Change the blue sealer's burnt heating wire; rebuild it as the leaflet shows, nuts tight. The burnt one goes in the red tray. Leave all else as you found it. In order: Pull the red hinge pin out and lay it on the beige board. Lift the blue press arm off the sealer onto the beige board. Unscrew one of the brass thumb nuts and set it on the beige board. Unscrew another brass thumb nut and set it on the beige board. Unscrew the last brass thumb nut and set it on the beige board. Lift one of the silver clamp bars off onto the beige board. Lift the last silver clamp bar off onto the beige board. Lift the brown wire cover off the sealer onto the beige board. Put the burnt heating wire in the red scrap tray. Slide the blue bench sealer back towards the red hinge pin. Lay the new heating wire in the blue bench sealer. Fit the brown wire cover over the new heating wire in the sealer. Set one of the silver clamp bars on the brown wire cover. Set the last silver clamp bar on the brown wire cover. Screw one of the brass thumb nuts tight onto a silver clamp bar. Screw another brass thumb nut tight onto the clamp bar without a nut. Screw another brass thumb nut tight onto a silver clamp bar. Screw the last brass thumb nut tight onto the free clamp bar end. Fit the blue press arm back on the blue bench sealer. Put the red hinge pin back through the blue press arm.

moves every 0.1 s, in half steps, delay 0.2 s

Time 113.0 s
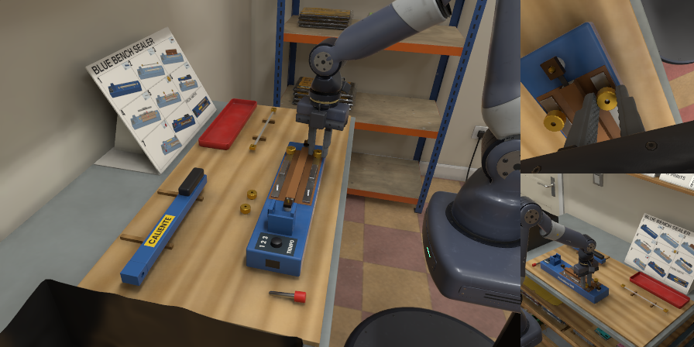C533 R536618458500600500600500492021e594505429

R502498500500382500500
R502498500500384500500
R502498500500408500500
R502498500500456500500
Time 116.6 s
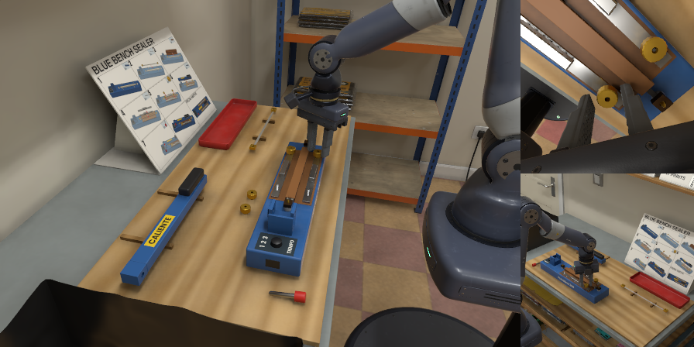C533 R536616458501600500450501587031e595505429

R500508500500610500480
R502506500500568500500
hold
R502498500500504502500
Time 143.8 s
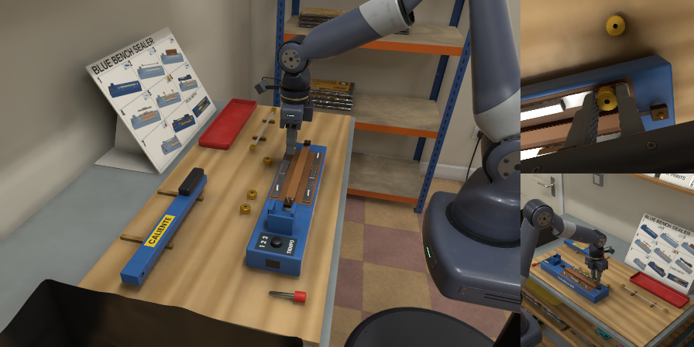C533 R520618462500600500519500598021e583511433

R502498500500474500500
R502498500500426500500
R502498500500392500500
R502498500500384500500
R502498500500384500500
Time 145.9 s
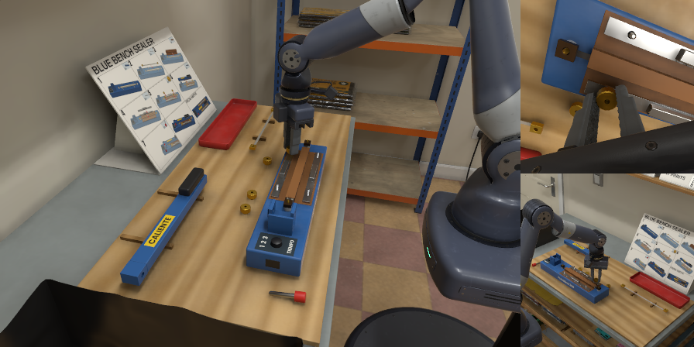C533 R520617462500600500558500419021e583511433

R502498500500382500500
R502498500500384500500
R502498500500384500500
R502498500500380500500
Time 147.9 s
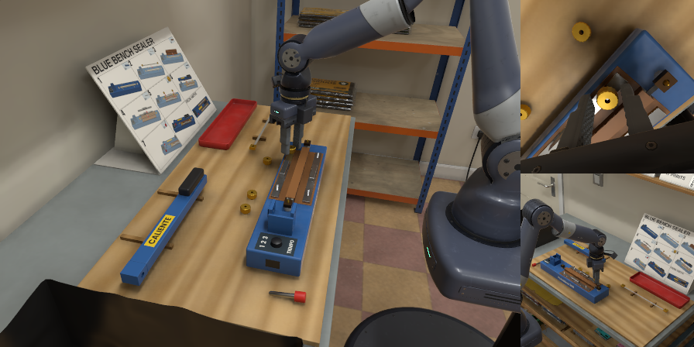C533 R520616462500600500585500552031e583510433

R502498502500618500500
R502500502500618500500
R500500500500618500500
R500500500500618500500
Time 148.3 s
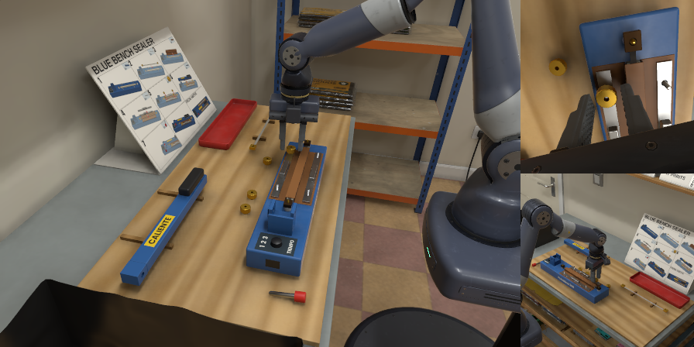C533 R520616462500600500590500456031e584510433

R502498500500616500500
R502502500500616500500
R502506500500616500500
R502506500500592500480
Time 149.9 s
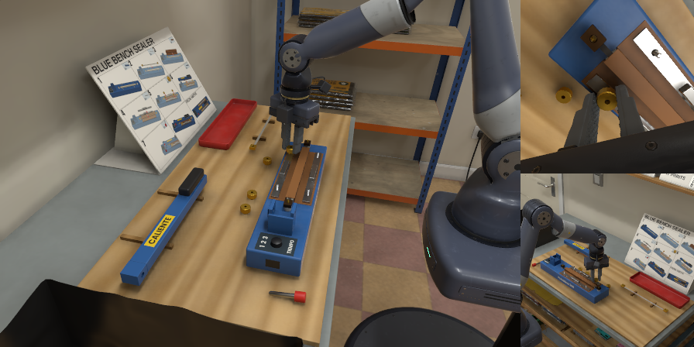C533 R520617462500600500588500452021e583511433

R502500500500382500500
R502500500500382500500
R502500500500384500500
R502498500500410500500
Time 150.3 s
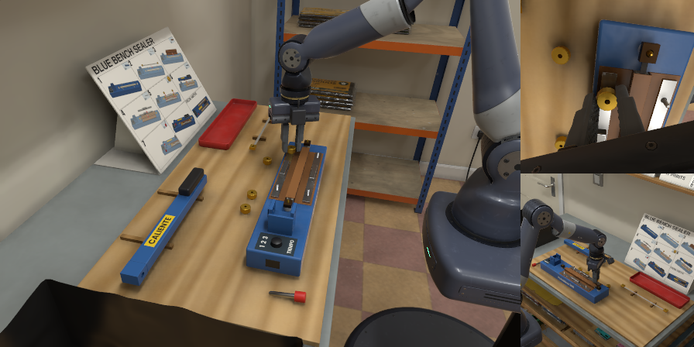C533 R520617462500600500592500539021e583511433

R502494500500456500500
R502492500
hold
R502496500
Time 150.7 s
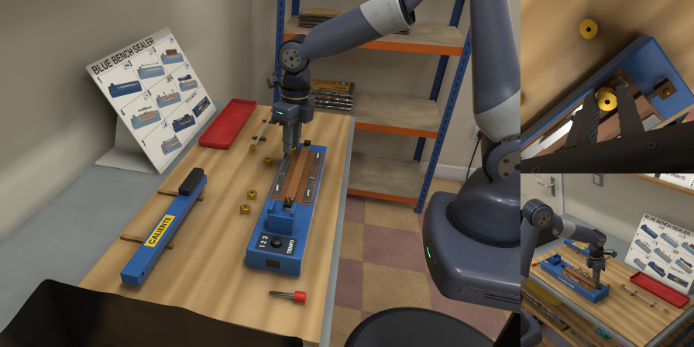C533 R520617462500600500560500580021e583510433

hold
hold
R502482500500510500500
R498466500500528500500
R486468497500560500500
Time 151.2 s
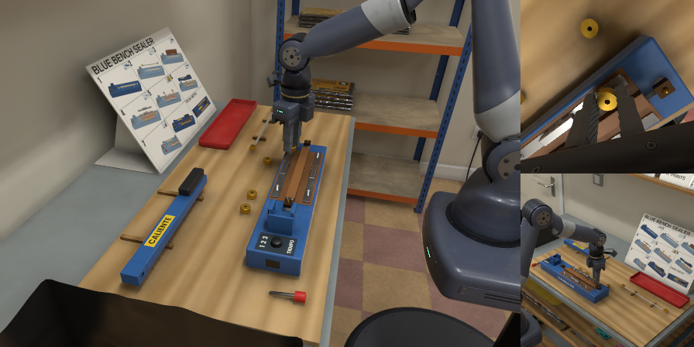C533 R520615462500600500563500578021e584510432

R474480493500590500500
R466494494500602500500
R462504494500604500500
R464512494498604500500
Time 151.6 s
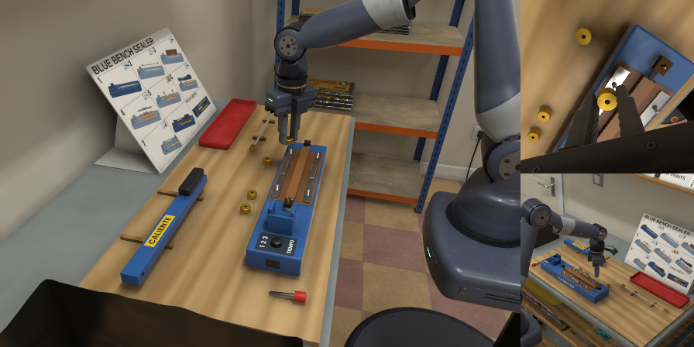C533 R516610461500600500593500538021e582511432

R466514494500604500500
R470520493500604500500
R474528495500606500500
R482532497500604502500
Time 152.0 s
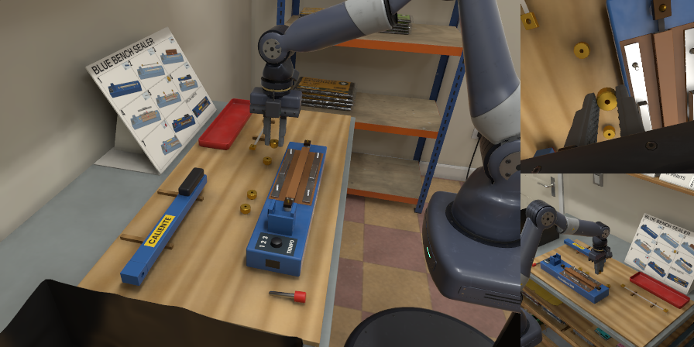C533 R507613459500600500592500460021e575515433

R488534497500604502500
R492536498500604500500
R496540498500604500500
R500540500500598500500
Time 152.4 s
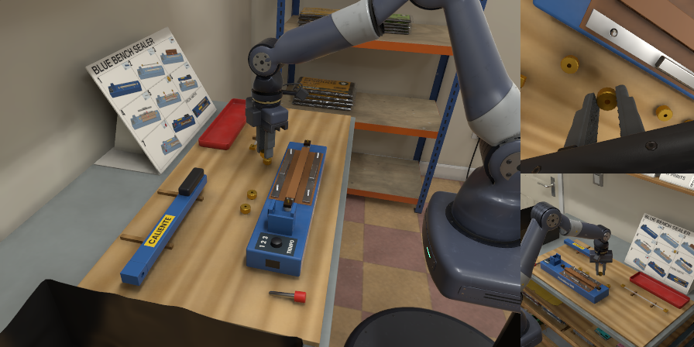C533 R503621459500600500535500406021e570519434

R502538500500586500500
R502532500500550500500
R502526500
R502514500500502500500
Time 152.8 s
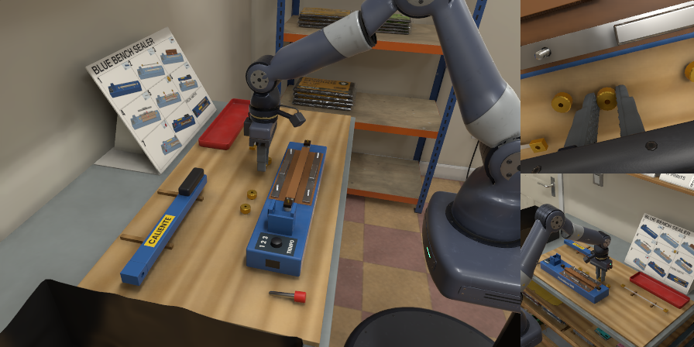C533 R503630459500600500470500405021e567522435

hold
hold
R502502500500500500512
hold
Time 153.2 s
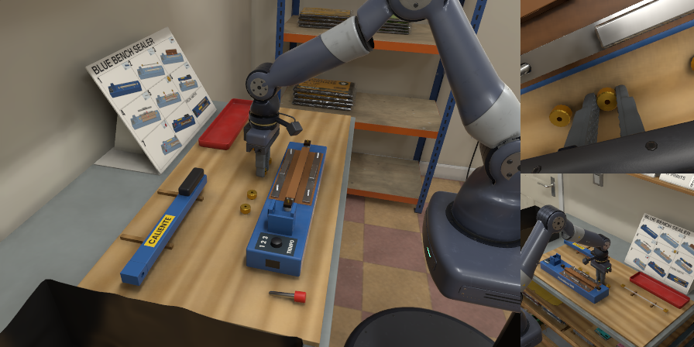C533 R503632459500600500467500406021e566522435

R502500500
R502498502500500500500
hold
R502498500
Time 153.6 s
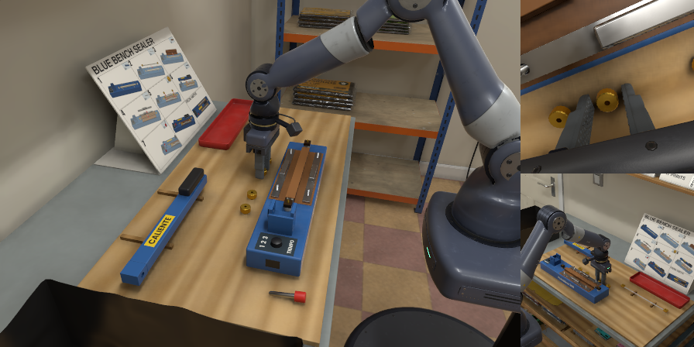C533 R503632459500600500466500406033e566522435

hold
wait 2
R502478500500494500500
R502458500500482500490
R504444498500450500500
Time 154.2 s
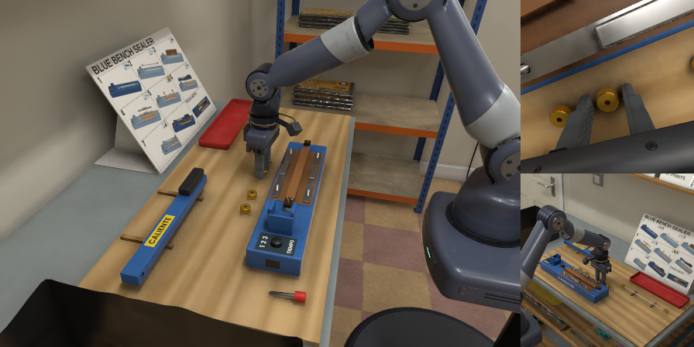C533 R503629459500600500470500405032e567522435

R506438496500418500500
R509436488500402500500
R517438481500400500500
R525444471498398500500
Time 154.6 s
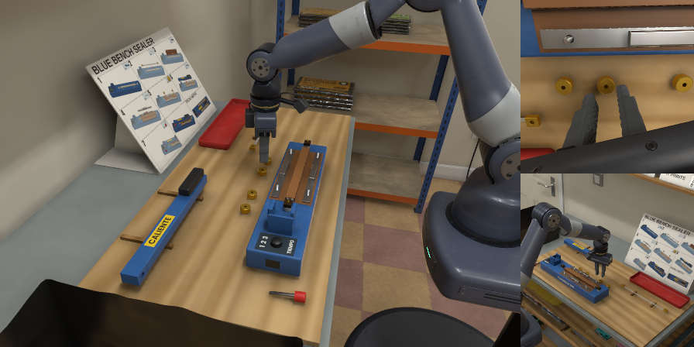C533 R504616457500600500530500405023e573517433

R528450465498398500500
R532460459500400500500
R534468456500404500500
R532476461500434500500
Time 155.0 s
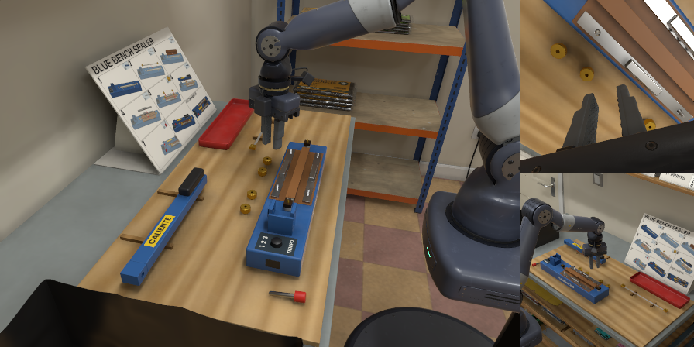C533 R510606448500600500588500453023e582510428

R525484469500466500500
R515492483500486500500
R506496496
hold
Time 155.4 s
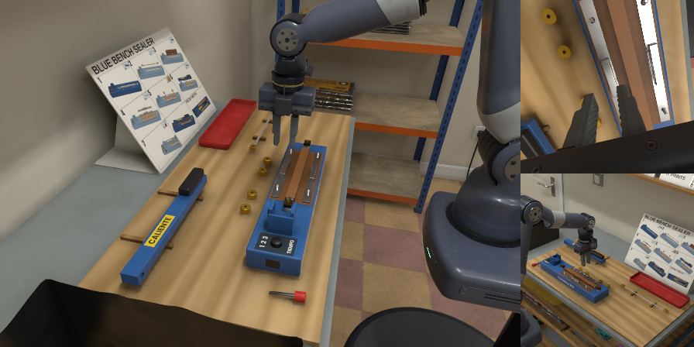C533 R515603443500600500597500476023e588507424

hold
R502524500
R502546500
R502558500
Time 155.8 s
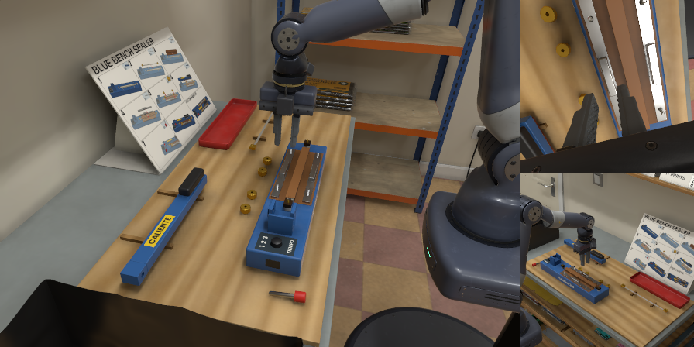C533 R515605443500600500597500476023e587507424

R504558500
R502546500
R502532500
R502516500
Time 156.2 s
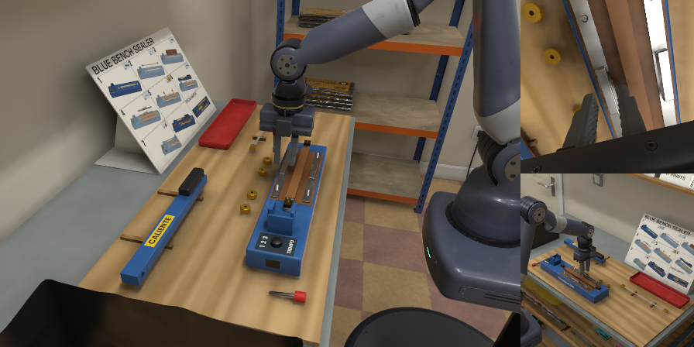C533 R515617443500600500597500476023e582510425

hold
hold
R502498500500500500476
hold
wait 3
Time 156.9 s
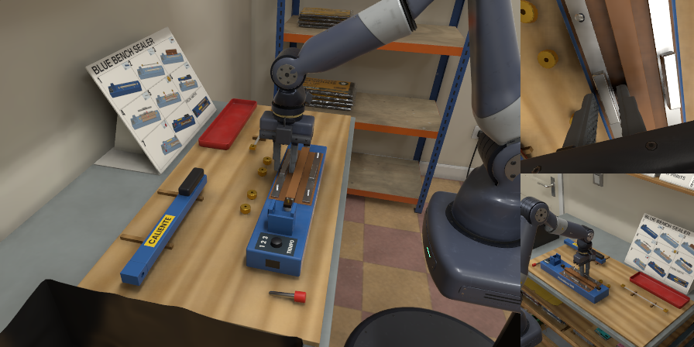C533 R515619442500600500597500476023e581510426

hold
hold
hold
hold
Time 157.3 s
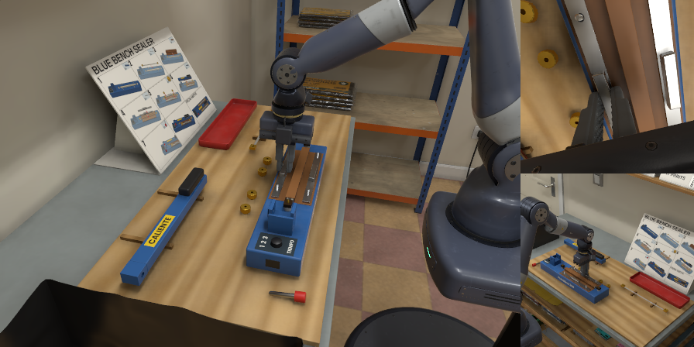C533 R515619442500600500597500476011e581510426

hold
R502482502
R498464502
R476456507
R450458512
R421476520
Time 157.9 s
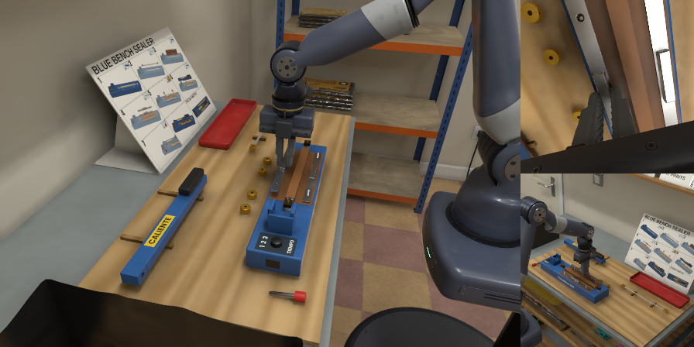C533 R511612443500600500597500476011e582510425

R401494524
R395512527
R397526527
R417552522
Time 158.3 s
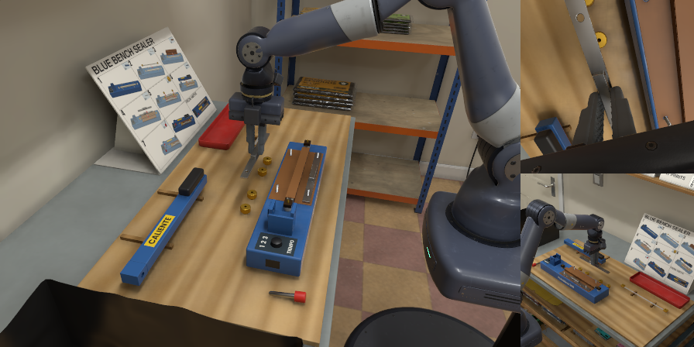C533 R492611448501600500597499476011e567520429

R439572517
R468574509
R492560504
R502544500
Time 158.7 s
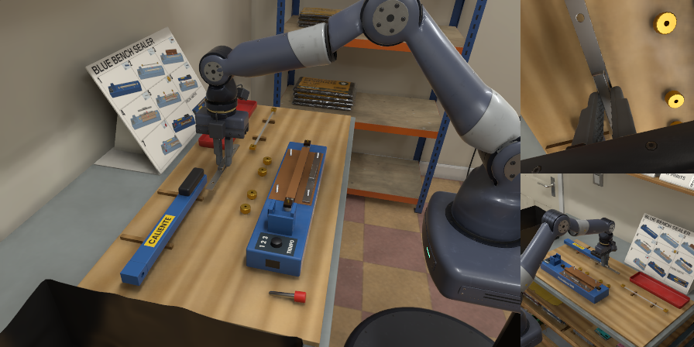C533 R478625452501600500597499476011e554534432

R504530500
R502514500
hold
hold
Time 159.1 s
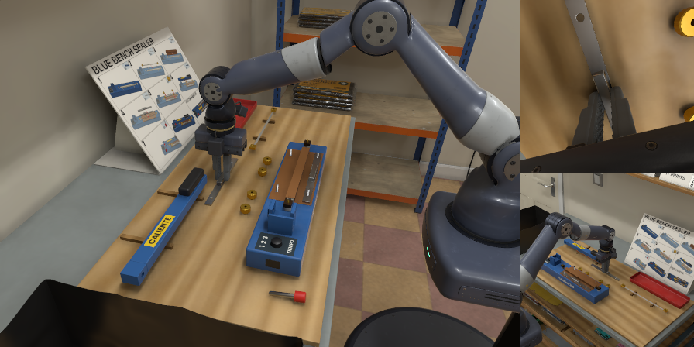C533 R478632452500600500597500476011e552536433

R502502500500500500513
R502500500
hold
hold
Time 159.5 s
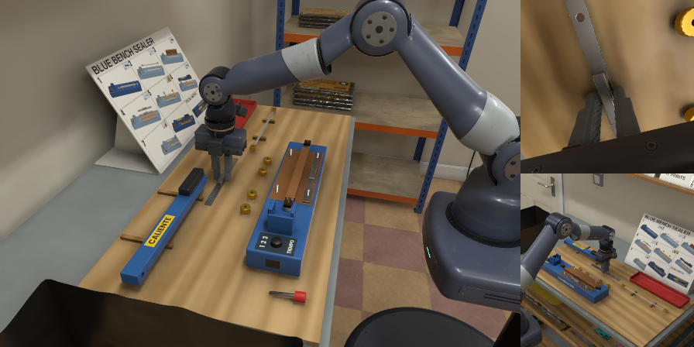C533 R478632452500600500597500476024e552537433

hold
hold
R502478502
R504452500
R512424497
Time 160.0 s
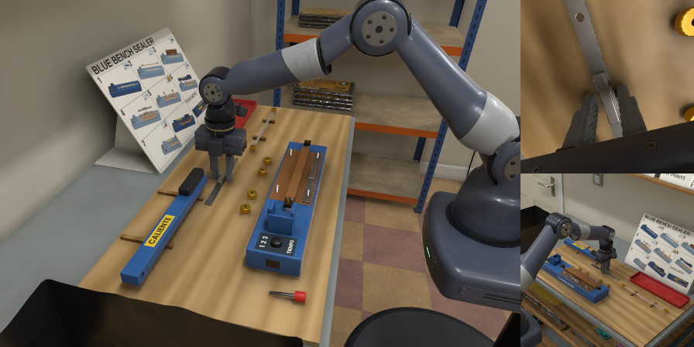C533 R478630452500600500597500476024e552536433

R526410495
R555418487
R583436480
R599456478
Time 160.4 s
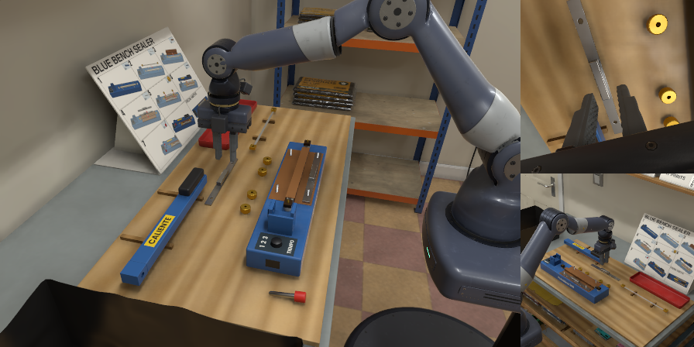C533 R484613450500600500597500476024e561525430

R607474475
R611482475
R611482473
R607482475
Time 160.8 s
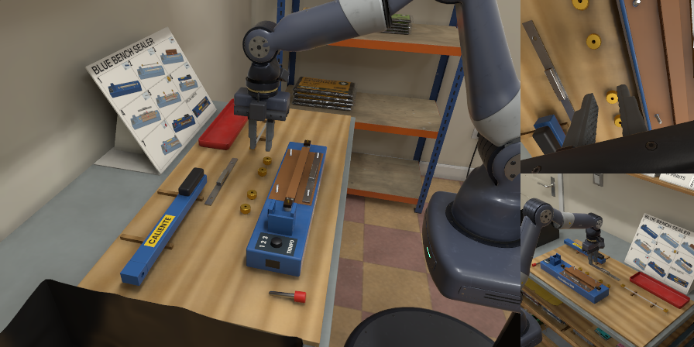C533 R510606444499600500597501476024e581511426

R595484478
R575488483
R550492488
R526496495
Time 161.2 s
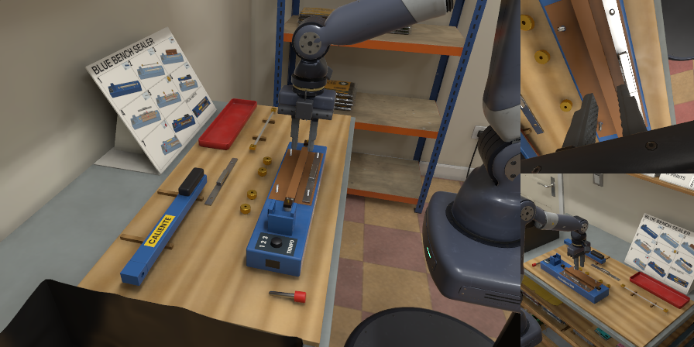C533 R527603439499600500597501476024e599503421

hold
hold
hold
hold
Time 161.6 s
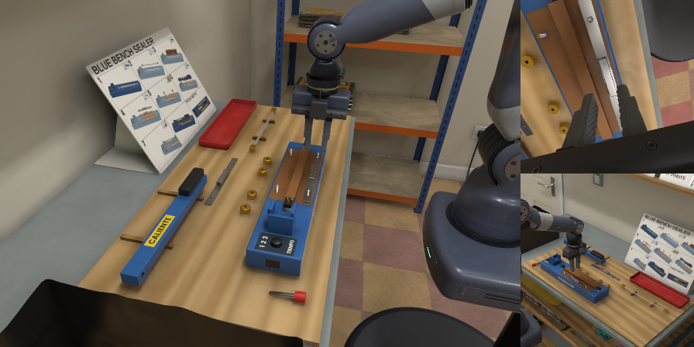C533 R531603439500600500597500476024e601502421

R502522500
R502546500
R502558500
R502558498
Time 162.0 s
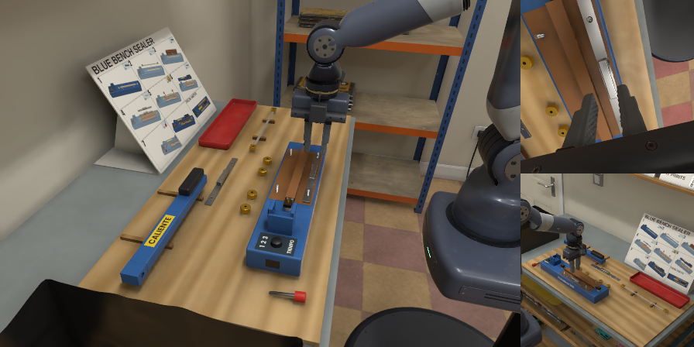C533 R531608439500600500597500476024e599503421

R502546498
R502532500
R502516502
hold
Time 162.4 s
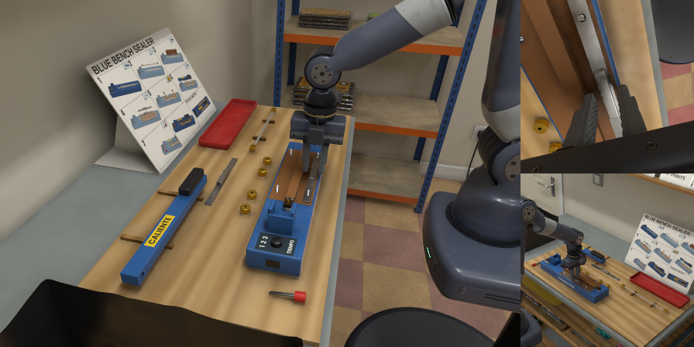C533 R531618438500600500597500476024e593505423

hold
R500498500500500500476
hold
R502500500
hold
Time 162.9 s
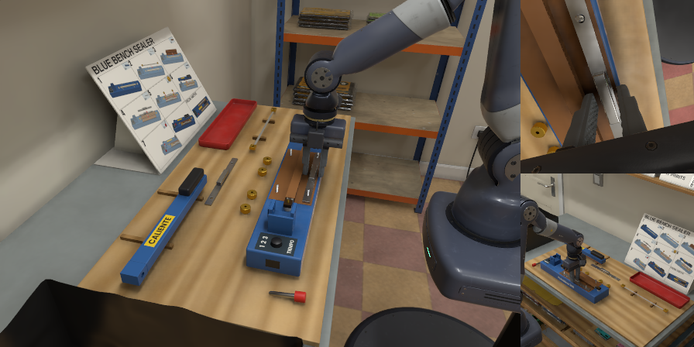C533 R531619438500600500597500476012e592505423

hold
hold
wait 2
R502480500
R496460502
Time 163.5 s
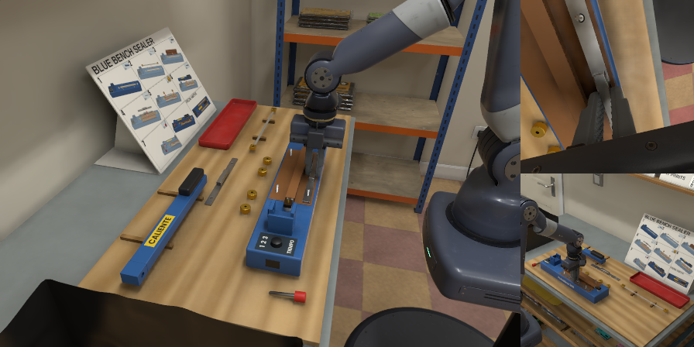C533 R531619438500600500597500476011e592505423

R468456509
R435464517
R407478524
R389494529
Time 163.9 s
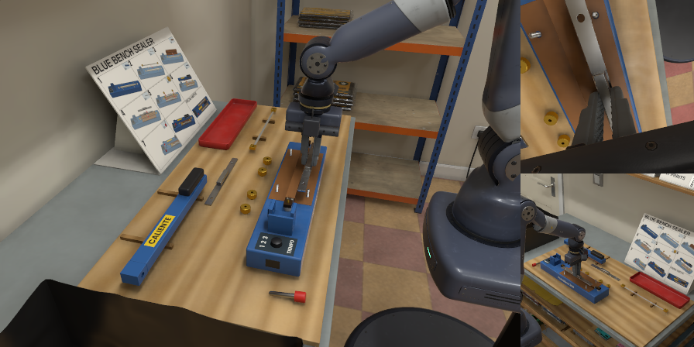C533 R524611440500600500597500476011e591505423

R383508531
R387518529
R401544526
R421568522
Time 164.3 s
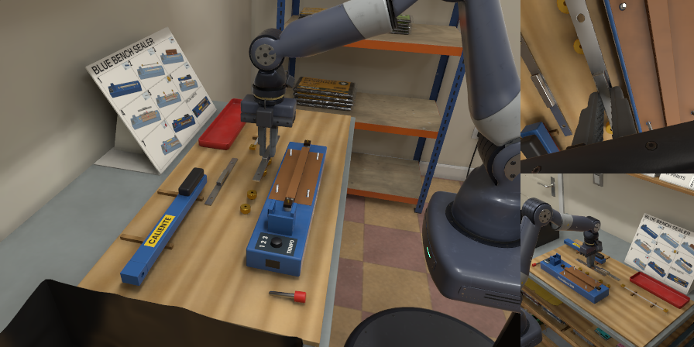C533 R499612447501600500597499476011e572516428

R454576512
R486568505
R500554500
R502536500
